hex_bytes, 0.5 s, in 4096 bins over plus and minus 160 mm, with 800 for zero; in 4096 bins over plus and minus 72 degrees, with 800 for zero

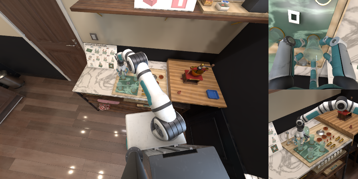R -135 820 698, 1 100 5, -60 -3 80, 68, tips 0 -42 147, 39 -13 146, 25 34 147, -24 34 147, -40 -13 147. Base. Camera 1791, 0 86 50, 100 0 0

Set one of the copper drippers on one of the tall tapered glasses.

6E075F4BB8098067FF90D800800800800800800800800800800800800800800800800800800
